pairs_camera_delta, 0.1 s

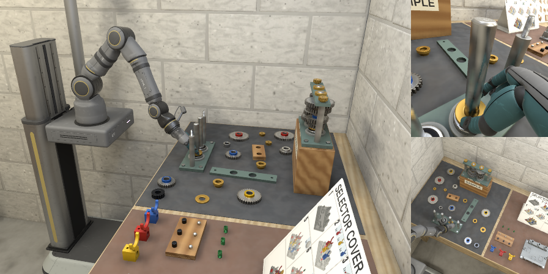R -38 53 1362, 55 66 51, 31 41 -86, 21, tips 13 15 104, 13 59 105, 5 38 53. Base. Camera 1478, 0 -91 -41

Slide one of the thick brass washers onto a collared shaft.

position x=+0 y=+0 z=+0 rotation rx=+0.0 ry=+0.0 rz=+0.1 grip=-16 thumb thumb_x=+0 thumb_y=+2 thumb_z=+0 index index_x=+0 index_y=-1 index_z=+0 middle middle_x=+0 middle_y=-1 middle_z=+3
